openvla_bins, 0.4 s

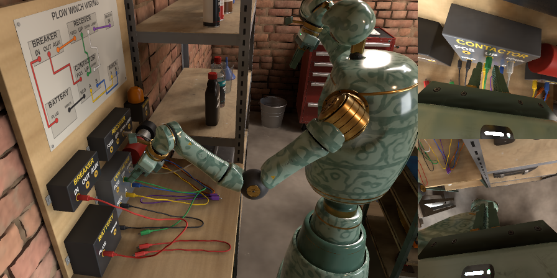R 312 -275 1227, -34 80 49, 6 -50 86, 6. L -246 120 1085, -63 62 47, 15 -49 86, 24. Base. Camera 794, 0 -87 -50

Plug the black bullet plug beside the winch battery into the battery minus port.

128 128 128 128 128 128 19 152 147 93 128 124 125 55 128 128 128
